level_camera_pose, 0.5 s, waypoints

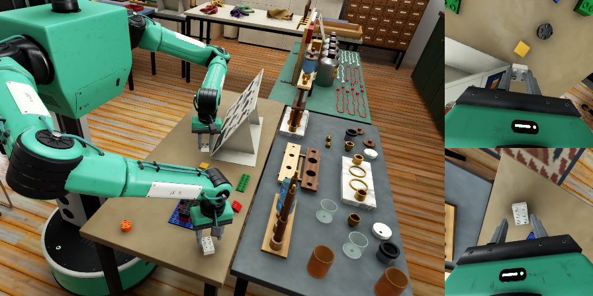R 17 715 527, -1 100 0, -95 -1 -30, 50. L -16 678 930, -1 100 0, -100 -1 -7, 30. Base. Camera 1475, 5 59 81, 100 -8 0
R504679382499600500405499470050 L496669483499600500400499493030 B500500500

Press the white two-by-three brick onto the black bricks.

R504679381 L492666439500600500402500521000
